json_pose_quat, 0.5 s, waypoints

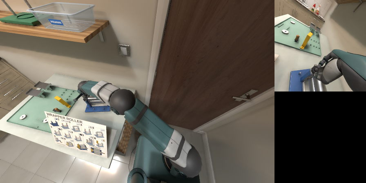R 327 700 159, -8 4 -100, 48 88 0, 4, tips 16 34 123, 19 62 125, 6 45 63. Base. Camera 14 189 803, 59 13 -80, 21 -98 0
{"arm": {"position": [0.327, 0.700, 0.159], "rotation": [0.041, -0.248, -0.968, -0.009], "gripper": 0.004, "thumb": [0.016, 0.034, 0.123], "index": [0.019, 0.062, 0.125], "middle": [0.006, 0.045, 0.063]}, "base": [0.000, 0.000, 0.000]}

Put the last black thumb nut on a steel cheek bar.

{"arm": {"position": [0.320, 0.703, 0.159], "rotation": [0.042, -0.246, -0.968, -0.009], "gripper": 0.013, "thumb": [0.016, 0.029, 0.123], "index": [0.020, 0.068, 0.125]}}
